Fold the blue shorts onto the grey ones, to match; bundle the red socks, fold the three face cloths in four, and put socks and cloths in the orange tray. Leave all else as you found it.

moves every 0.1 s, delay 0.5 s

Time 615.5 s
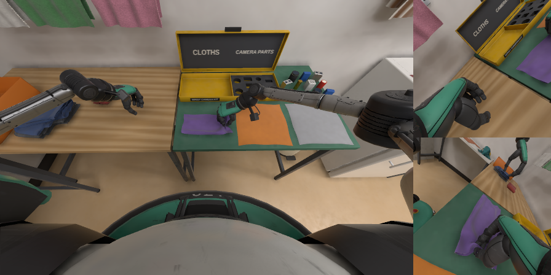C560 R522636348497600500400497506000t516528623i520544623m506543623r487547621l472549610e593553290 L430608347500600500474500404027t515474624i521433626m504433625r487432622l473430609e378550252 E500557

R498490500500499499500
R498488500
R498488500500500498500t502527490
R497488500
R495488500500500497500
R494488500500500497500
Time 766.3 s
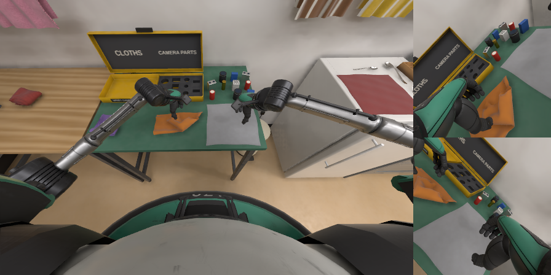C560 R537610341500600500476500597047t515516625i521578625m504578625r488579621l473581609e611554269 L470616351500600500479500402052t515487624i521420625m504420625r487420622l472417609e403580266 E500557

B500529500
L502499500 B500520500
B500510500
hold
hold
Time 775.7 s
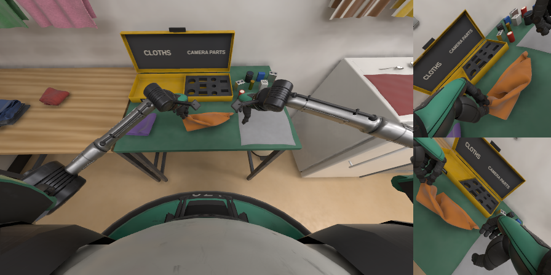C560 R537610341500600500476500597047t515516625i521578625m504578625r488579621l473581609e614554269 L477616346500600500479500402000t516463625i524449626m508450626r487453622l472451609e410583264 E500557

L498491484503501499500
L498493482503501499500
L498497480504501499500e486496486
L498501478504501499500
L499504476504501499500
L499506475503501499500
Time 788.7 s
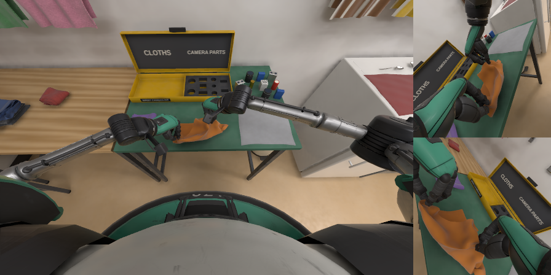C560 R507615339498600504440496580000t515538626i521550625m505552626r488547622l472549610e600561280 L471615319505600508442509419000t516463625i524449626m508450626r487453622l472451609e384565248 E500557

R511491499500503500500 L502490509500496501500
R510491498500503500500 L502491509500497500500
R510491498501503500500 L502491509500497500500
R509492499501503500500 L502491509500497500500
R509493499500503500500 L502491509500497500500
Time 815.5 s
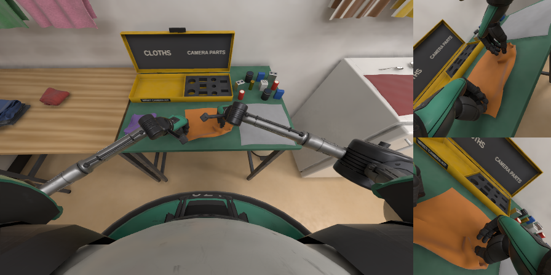C560 R518631347499600502489498599031t515523625i522570627m504568626r487569623l471573610e594574275 L475633332501600503454504411018t515467624i522436626m502433627r487433623l471431611e399581253 E500557

R500500499 L502500503499500501500
R500500498499501499500 L502500503
L503500503499501501500
R500500499 L503500504499501500500
R500501499499500500500 L503500504499500500500
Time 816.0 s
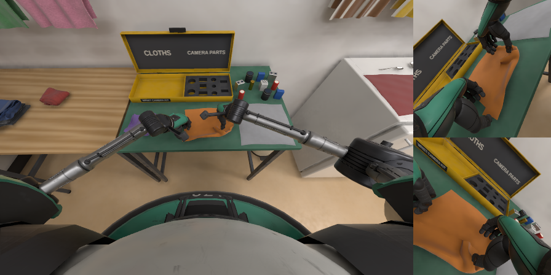C560 R518629347499600502489498599048t515516624i521578626m504578625r487579621l473581609e594574275 L476632333501600502454502411042t515482624i521424625m504424625r488424622l472422609e400581254 E500557

L503500503
R500501500 L502500502499500501500
R500501500 L501500502
R500501499 L501500501
R500502499 L501501500
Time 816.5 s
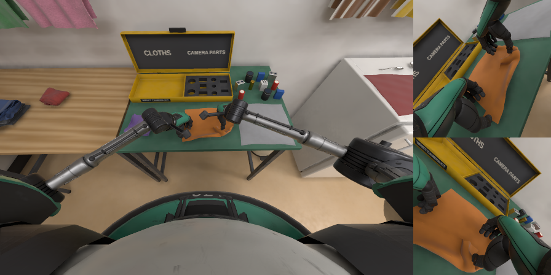C560 R519629346500600501490499600048t515515624i521578626m504578625r487579621l473581609e594574275 L477632335500600500453500412042t515482624i521424625m504425625r488424622l472422609e402582257 E500557

R500503500
R500504500 L500502500
R500504500 L500503500
R500505500 L500503500
R500506500 L500503499
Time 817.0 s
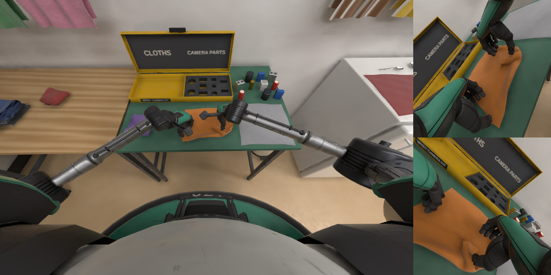C560 R519630346500600500490500600048t515516624i521578626m504578625r487579621l473581609e593574275 L478632336499600499453499412042t515482624i521424625m504425625r488424622l472422609e403582258 E500557

R500506499 L500504499
R500506500 L500504500
R500506500 L500504500
R500505500
R501503499499500500500
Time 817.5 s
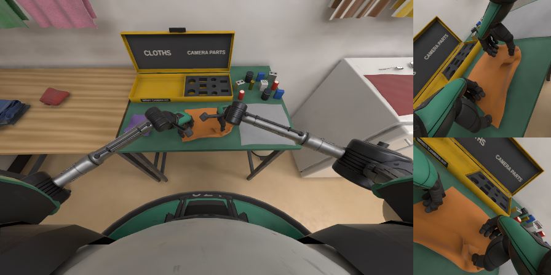C560 R519633346500600500490500600048t515516624i521578626m504578625r487579621l473581609e593575275 L478634336499600499453499412042t515482624i521424625m504425625r488424622l472422609e404583258 E500557

L500500500
Rt500499500
hold
R500500500t500501500i500498500m500499500r500499500l500499500 Lt500499500i500501500m500501500r500501500l500501500
R500500499t500505500i500494500m500495500r500495500l500495500 L499500499t500495500i500505500m500505500r500505500l500505500
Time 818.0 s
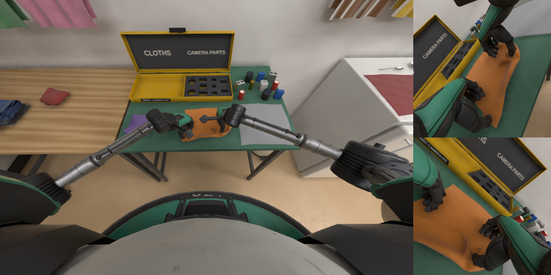C560 R518635346500600500490500600048t515516624i521578626m504578625r487579621l473581609e592576274 L478636336499600499453499412042t515482624i521424625m504425625r488424622l472422609e404583258 E500557

R500500498 L499500498
R501500497i500493500m500495500r500495500l500495500 L499500497i500505500m500505500r500505500l500505500
R501500496t500504500i500493500m500495500r500495500l500495500e503498501 L499500497t500496500i500505500m500505500r500505500l500505500
R500500496t500504500i500493500m500495500r500495500l500495500 L498500497i500505500m500505500r500505500l500505500
R500500497t500504500i500493500m500495500r500495500l500495500 L498500497t500497500i500505500m500505500r500505500l501505500
R500500497t500503500i500493499m500495500r500495500l500495500 L499499497t500496500i500505500m500505500r500505500l501505500
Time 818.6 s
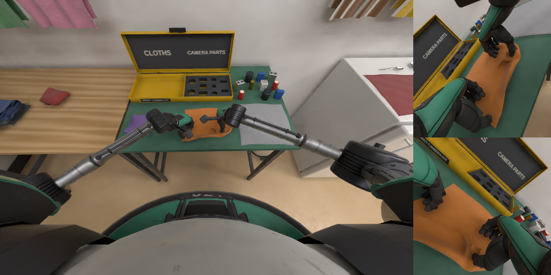C560 R518635345500600499490501600043t515518624i521575626m504576625r487576621l473578609e592576274 L478636336499600499453499412038t515480624i521427625m504427625r488426622l472424609e404583257 E500557

R500500496t500504500i500493499m500495500r500495500l500495500 L499499497i500506500m500505500r500505500l500505500
R500500496t500504500i500494500m500495500r500495500l500495500 L499500498t500496500i500506500m500505500r500505500l500505500
R500500497t500504500i500496500m500494500r500495500l500495500 L498500498t500496500i500506500m500505500r500505500l500505500
R501500497t500504500i500495500m500494500r500495500l500495500 L498500497t500496500i500506500m500505500r500505500l500505500
R501500496t500504500i500494500m500494500r500495500l500495500 L498500497t500496500i500506500m500505500r500505500l500505500
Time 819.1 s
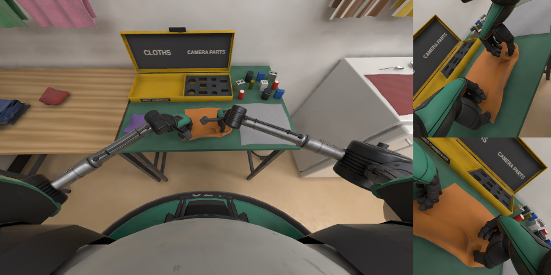C560 R519635344500600499490501600028t515524624i521565626m504568625r487569621l473571609e594575274 L477635334499600499453499412025t515474624i521434626m504434625r488434622l472432609e402583256 E500557

R500500496t500504500m500494500r500495500l500495500 L499500497t500496500i500507500m500506500r500505500l500505500
R500500497t499503501i500494500m500494500r500495500l500495500 L499500497t500496500i500507499m500506500r500505500l500505500
R500500497t500504500i500494499m500494499r500495500l500495500 L498500497t499496500i500508499m500506500r500505500l500505500
R501500496t500505500i500494498m500493499r500495500l500495500 L498500497t499496500i500507498m500506499r500505500l500505500
Rt499507500m500492499r500495500l500495500 Lt500495500m500506500r500505500l500505500
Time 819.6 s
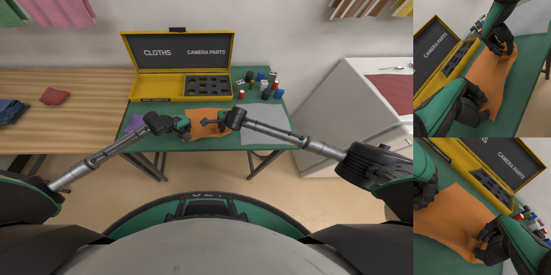C560 R519635342500600499490501600013t515530624i521556625m504560626r487561621l473563609e594575273 L477635333499600499453499412012t515469624i521442626m504442626r488442622l472440609e401582255 E500557

Rm501497498r500495500l500495500 Lt500494500m500505499r500505500l500505500
Rt499510497i499497499m501494497r500494500l500494500 Lt500496499i499502499m500502499
Rt500522492i499490496m501490495 Lt501484495i498509497m501506497
Rt501531486i498485493m501486494 Lt502473489i497515494m501509495
Rt501531486i498486493 Lt503468486i497518492m501511495
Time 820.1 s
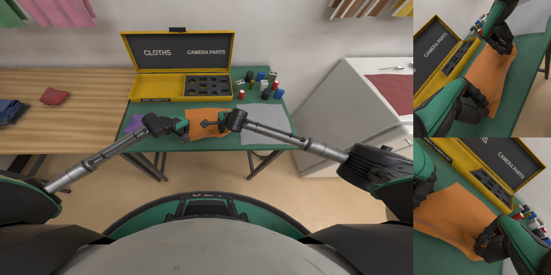C560 R519635340500600499490501600004t517533625i521549625m503555627r487553622l472555609e595575272 L476635331499600499453499412000t515465625i522450626m504449626r488449622l472447609e400582254 E500557

Rt501528487 Li499518492m501510495
hold
hold
hold
hold
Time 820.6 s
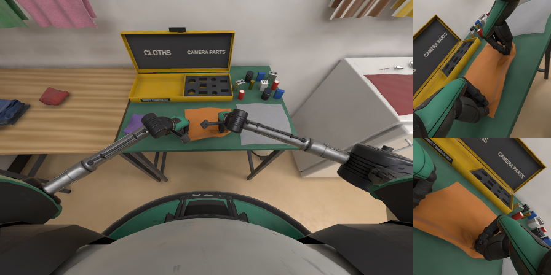C560 R519635340500600499490501600000t516540624i522548625m504549625r487547622l472549609e595575272 L476635331499600499453499412000t514463625i518450625m503452626r488453622l472451609e400582254 E500557

hold
hold
hold
Lt501469486
hold
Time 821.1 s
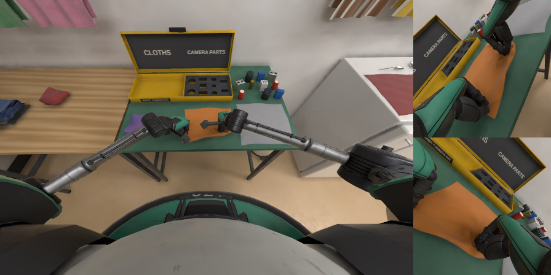C560 R519635340500600499490501600000t516540624i522547625m504549625r487547622l472548609e595575272 L476635331499600499453499412000t517463625i522450626m502452626r488453622l472451609e400582254 E500557

hold
Li497519491
hold
hold
hold
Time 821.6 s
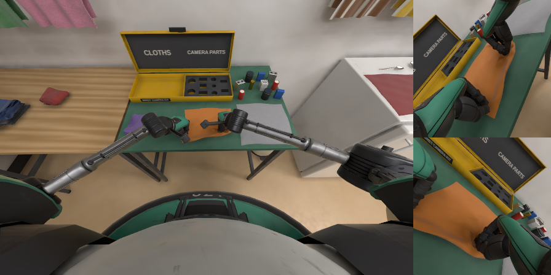C560 R519635340500600499490501600000t516540624i522547625m504549625r487547622l472548609e595575272 L476635331499600499453499412000t518462625i522449626m502453626r488454622l472451609e400582254 E500557

hold
hold
hold
hold
hold
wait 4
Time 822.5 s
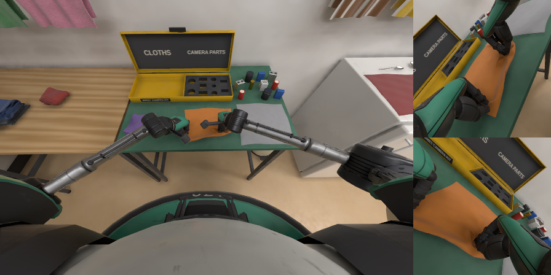C560 R519635340500600499490501600000t516540624i522547625m504549625r487547622l472548609e595575272 L476635331499600499453499412000t518462625i522449626m502453626r488454622l472451609e400582254 E500557

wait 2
R500496499501499500500 L500496500
R500491498 L500491500501500499500
R501487498501498500500 L500487500502499499500
R502486498501497500500 L500487499
R503485497502497500500 L501485499501498499500
R503484496502497501500 L500484500502498498500
R503484495502496501500 L500484500502498498500
R503484495502495500500 L500484500502498499500
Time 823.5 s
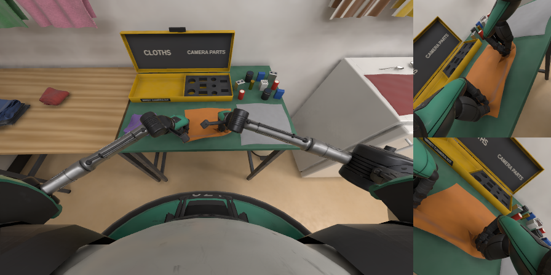C560 R519632339500600501488499599000t516541624i522548625m504549625r487547622l472548609e596575272 L476632331500600501453500412000t518462625i522449626m502454625r488454622l472451609e400581254 E500557

R505484495503496500500 L500484500503497499500
R506485495503496501500 L500485501503497499500
R506487495502495501500 L501486501503497499500t500468485
R505489495502495501500 L501487500502497499500
R505490495502496501500e510490496 L501490500502498499500
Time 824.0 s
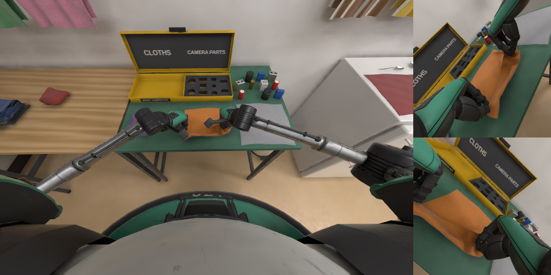C560 R521624337500600505482495598000t516541624i522548625m504549625r487547622l472548609e601571270 L476624331502600504457504410000t518463626i522450625m503454625r488454622l472451609e398580253 E500557

R504492496502497500500e509491497 L500492501502498499500
R503496498 L500495500
hold
hold
hold
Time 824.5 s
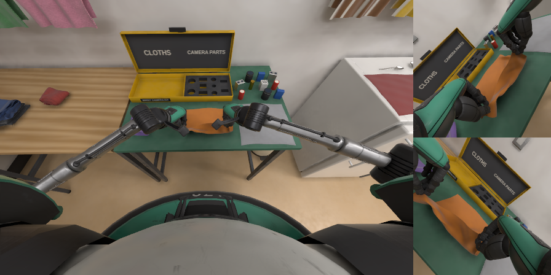C560 R523617335497600509474490596000t516541624i522548625m504549625r487547622l472548609e608567267 L476617332504600509461510408000t519464626i522451625m503455625r488454622l472451609e397580252 E500557

R500499500 L500500500
hold
hold
hold
Lt499468485
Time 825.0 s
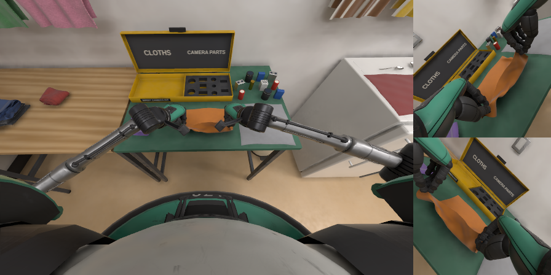C560 R524616334498599510473490596000t516541624i522548625m504549625r487547622l472548609e609565267 L476616332504599510463511408000t520463626i522451625m503455624r488454622l472451609e397580252 E500557

hold
hold
hold
hold
hold
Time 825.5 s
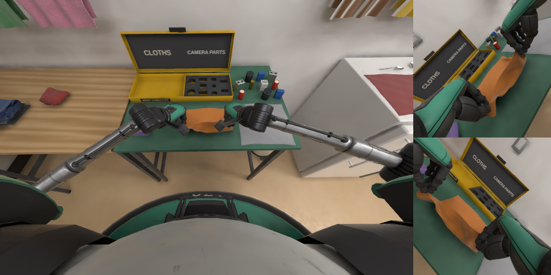C560 R524616334498599510473490596000t516542623i522548625m504549625r487547622l472548609e609565267 L476616332504599510463511408000t520463625i522451625m503455625r488454622l472451609e397580252 E500557

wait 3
Rt503523489
hold
hold
Ri497485493m501497498r500502500l500501500
Ri497487493r500504500l500504500
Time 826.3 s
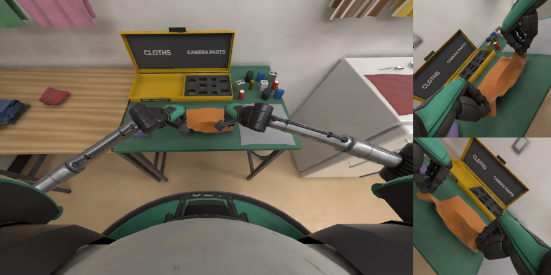C560 R524616334498599510473490596000t514544623i523549625m504546623r487547622l472548609e609565267 L476616332504599510463511408000t520463625i522451625m503455625r488454622l472451609e397580252 E500557

R500500499m500497498 L500500499
R501500496i500484493 L500502496
R502500493500499501500t503513494i502488495m499499499 L500503492501500500500
R502501491t502504498i503493498m500501501l500501500 L500505490502500499500
R501501489t501496500i504497499m500503501 L499506489
R502502488500499500500m500503501 L499507487501500500500
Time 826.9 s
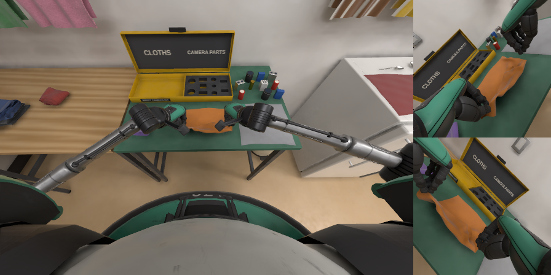C560 R524616334498599510473490596000t514545622i519552626m505547624r487549622l472550609e609565267 L476616332504599510463511408000t520463625i522451625m503455625r488454622l472451609e397580252 E500557

R502503488500498500500t500497500 L499508486501500500500
R502503487 L500509485
R503504487500499500500i500499500 L500509485501500500500e494496489
R503505487500498500500 L499510484e494496489
R503506487t502506498i500496499m500498499 L499510484
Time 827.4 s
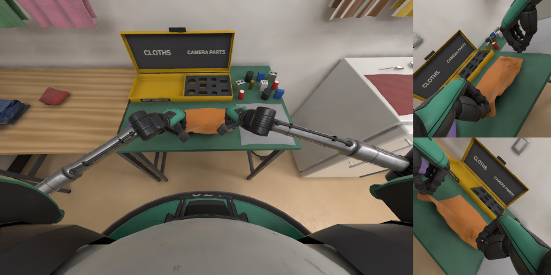C560 R525617330497599510472489595000t515543622i521552626m504548624r487551622l472553609e611565264 L476618328505599512463513408000t520463625i522451625m503455625r488454622l472451609e395580248 E500557

R502507487499498500500t503516494i499490496m501495498 L499511484
R502507488500498500500t504524489i498486494m501493497 L499511484
R502508489500498500500t502514494i499491496m501496498 L499511485
R502508489t502504498i500496498m500499499 L500510486
R502507491t502496501i503499500m500501500 L500510488
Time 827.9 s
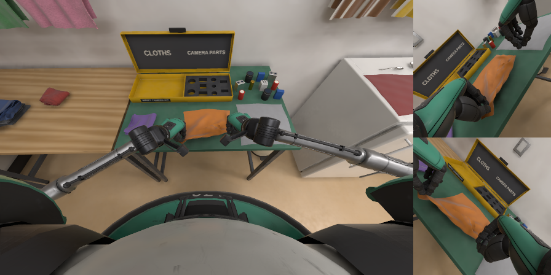C560 R526619324496599511469489594000t514540623i521551626m503550625r487551622l472553609e614564260 L475624320505599513463514408000t520463625i522451625m503455624r488454622l472451609e393579241 E500557

R502507492t501496501i501500500 L500510489
R502507493 L500509491
R501506494 L500507493
R501504496m500499500 L500504495
Rt501505498i499496499m500498499
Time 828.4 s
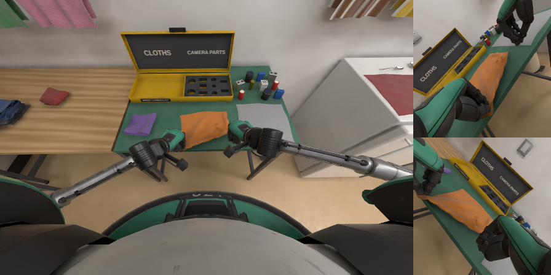C560 R527623317496599510466489593000t514544621i521551625m504549625r487551622l472553609e616563256 L475629312505599513463514408000t520463625i522451625m503455624r488454622l472451609e392578236 E500557

Rt502515494i498491496m500495498
Rt503523489i498486494m501493497
Rt502514494i499491496m501496498 Lt499469486m502505497r500499500l500499500
Rt502503499i499497499m501499499 L500500500499500500500t497480491i498507496m501498499r499492501l499494501
Rt500495502i498501501m500501500 Lt496500497i499488501m499484501r499482502l498484501
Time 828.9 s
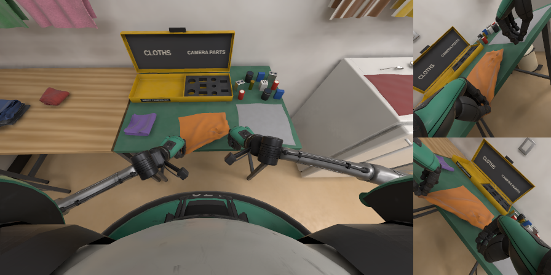C560 R528626315496599510466489593000t514541622i522551626m504550625r487551622l472553609e616564254 L475633308505599513463514408000t520463625i522451625m503455624r488454622l472451609e392578233 E500557

Rt500495501 L499499499499500500500t495512499i500481500m500477501r500482500l500481500
Ri500499500 L499499499498500501500t495516500i500482501m501479501
Rm500499500 L499499499498500501500i500487499m501487500r501492498
L499499500498500500500t499506500i500495500m500495500r500494499l501494499
Rt501500500 L498499500498500500500m500499500
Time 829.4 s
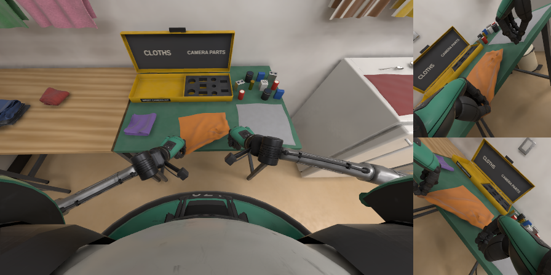C560 R528626315496599510466489593000t514544621i522551626m504549625r487551622l472553609e616564254 L475633308505599512463513408000t520462625i521450625m504453625r487450622l471448610e392578233 E500557

Rt502511496i499494497m500497498 L498498500498500501500
Rt503521491i499488495m500494497 L498498499l500499500
Rt503523490i498487494m500494497 L498498500499500501500
Rt502513495i498493497m501496498 L498496500498500501500
Rt501501499i498498499m501499499 L497494500
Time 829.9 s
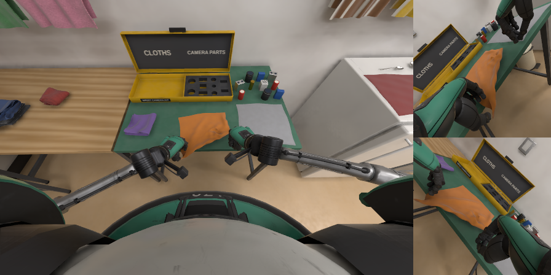C560 R528626315496599510466489593000t514540622i522550626m504549625r487551622l472553609e616564254 L475633308504599509463510408032t515477624i521430625m504429625r488431621l472429609e391577235 E500557

Rt500494501i499501500m500501500 L496490500498499500500
Rt500494501 L495486501498498500500
L494483501498498501500
L494483500499498501500
L497489500
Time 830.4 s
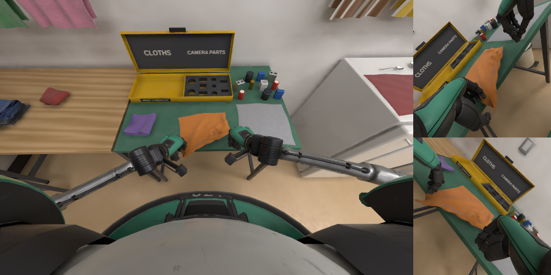C560 R528626315496599510466489593000t514546620i522550625m504549625r487551622l472553609e616564254 L473631307503600506463507407032t515477624i521430626m504430625r487429621l472427609e390576236 E500557

Rt500493502i500502501m500501501
Rt500495502
hold
R500499501500499500500t501497501i500508500m501509500r500508500l500506500 L500499501t500503500i500497500m500497500r500496500l500497500
R500498504500497500500t501493501i500513500m501513500r500514500l500510500 L499498504499502500500t500508500i500492500m500492500r500492500l500492500
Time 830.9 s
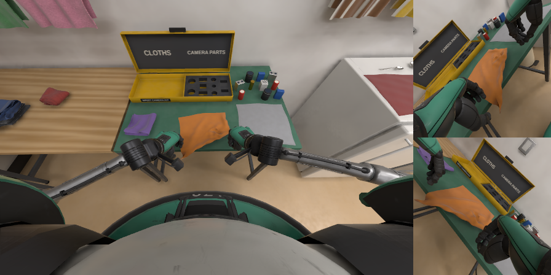C560 R528626315496599510466489593000t514540621i522551625m503550625r487551622l472553609e616564254 L471624308502600504466504406032t515477624i521430626m504430625r487429621l472427609e388574237 E500557

R500496507499496500500t501488501i500517500m500516500r500519501l500515500 L498498507499504500500
R499496509499494500500t500484501i500518500m500516500r500518500l500518500 L497498509499505500500
R499495510499493500500t500485500i499515499m500515500r501511500l500514501 L497497510500505500500
R500496511499493499500t500491500i499509499m500511500r500510499l500513500 L497497511500506500500
R500495512499492499500 L498497512500507500500
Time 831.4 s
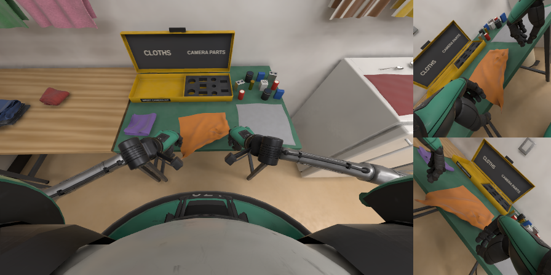C560 R528626315496599510465489593005t514534623i522555626m504554625r487554622l472556609e616563255 L471623308502600504465504406034t515478624i521428626m504428626r487428621l472426609e388574238 E500557

R499496512499491500500r500504500 L498498513499508500500
R499496514499491500500m500501500 L498498513499508500500
R499496515499491500500 L497498515500508500500
R499496516499490500500 L498498516500509500500
R499497517499489499500 L498498516500510500500
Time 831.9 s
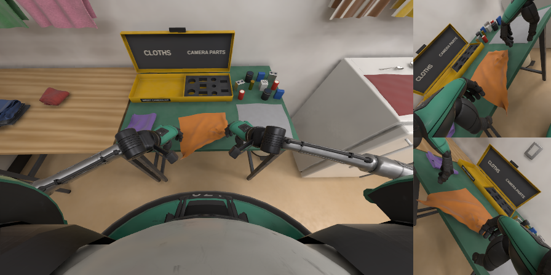C560 R528624320496600508455491589046t514516624i521578625m504577626r488576622l472578610e617561258 L469622313501600502456503410048t515484624i521422626m504422626r487422621l472420609e387571242 E500557

R499497518499488499500 L499498517500510500500
R498498519499488500500e495492516 L499499518500510500500
R498498520500488500500 L499500519500511500500
R498499521500487500500 L499500521500512500500
R497501522500485499500 L500500523500513500500
